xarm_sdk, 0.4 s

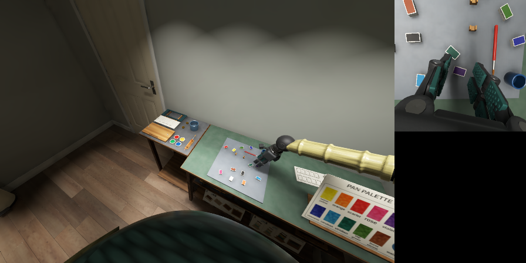R 745 -167 82, 9 26 -96, 93 -37 -2, 42. Camera 127 31 828, 67 27 -69, 38 -93 0
arm.set_servo_cartesian([744.9, -166.7, 82.3, -179.0, -15.8, 67.8])
arm.set_gripper_position(316)

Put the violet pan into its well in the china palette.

arm.set_servo_cartesian([749.8, -160.7, 60.3, -179.7, -16.5, 67.0])
